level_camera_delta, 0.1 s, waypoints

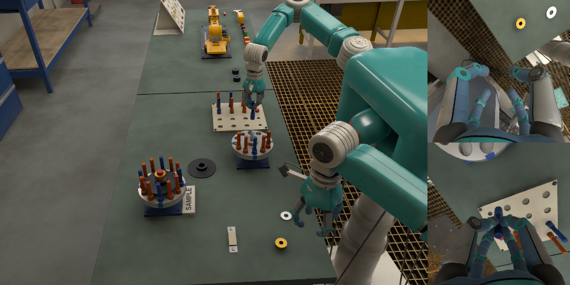R 137 765 1196, 0 100 0, -45 0 89, 6, tips 0 -10 123, 9 0 123, 0 10 123, -10 0 122. L 207 632 519, -1 100 0, -19 0 98, 45, tips 0 29 123, 29 0 123, 0 -29 123, -29 0 123. Base. Camera 890, -1 62 78, 100 2 0

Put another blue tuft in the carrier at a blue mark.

R507493475500500500494t500511494i484500490m500483490r516500491 L500500500500500499501t500500500i501500501m500499501r499500501 B500500500
